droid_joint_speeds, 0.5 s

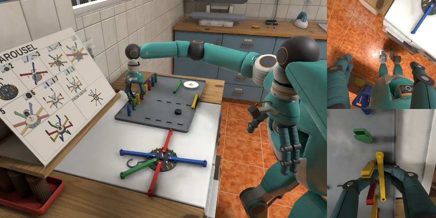R joints 95 80 -64 57 -84 90 -148, 588 -512 24, 2 5 -100, 84 -54 -1, 7, tips 0 -13 145, 12 11 146, -12 11 146. L joints 118 64 -42 124 -58 113 6, 346 136 206, 0 0 -100, 0 -100 0, 126, tips 0 75 145, 12 -74 147, -12 -74 147. Torso joints 381. Base. Camera 707 483 589, -22 -82 -54, -97 26 -1

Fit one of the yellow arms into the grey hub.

[0.35, 0.00, 0.00, -0.08, -0.08, 0.33, 0.19, 1.00, 0.000, 0.000, 0.000, 0.000, 0.002, 0.002, 0.000, 0.002, 0.002, -0.03, 0.00, -0.01, 0.01, -0.02, -0.02, -0.01, 0.00, 0.000, 0.000, 0.000, 0.000, 0.000, 0.000, 0.000, 0.000, 0.000, 0.008, 0.000, 0.000, 0.000]
